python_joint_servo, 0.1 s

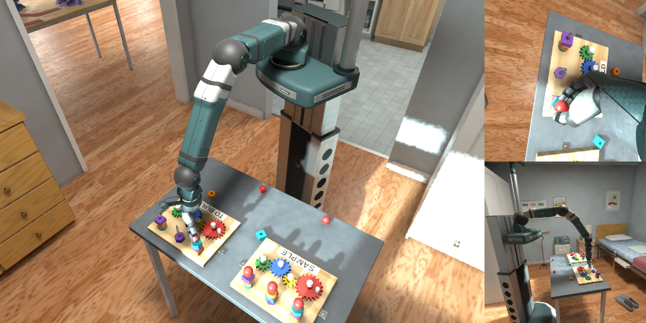R joints -20 76 70 34 125, 618 227 102, 15 58 -80, -20 -77 -60, 26, tips 15 25 125, 22 65 126, 4 67 126. Torso joints 859. Base. Camera 852 863 1020, -42 -61 -67, -82 57 -2
arm.servo_j([-0.355, 1.324, 1.216, 0.599, 2.175])
arm.gripper.move(0.026)
arm.move_thumb(0.015, 0.025, 0.125)
arm.move_index(0.022, 0.065, 0.126)
arm.move_middle(0.004, 0.067, 0.126)
torso.move(0.859)
base.move(0.000, 0.000, 0.000)

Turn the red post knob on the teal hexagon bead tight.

arm.servo_j([-0.389, 1.309, 1.254, 0.576, 2.733])
arm.gripper.move(0.011)
arm.move_thumb(0.017, 0.033, 0.122)
arm.move_index(0.021, 0.061, 0.124)
arm.move_middle(0.004, 0.061, 0.123)
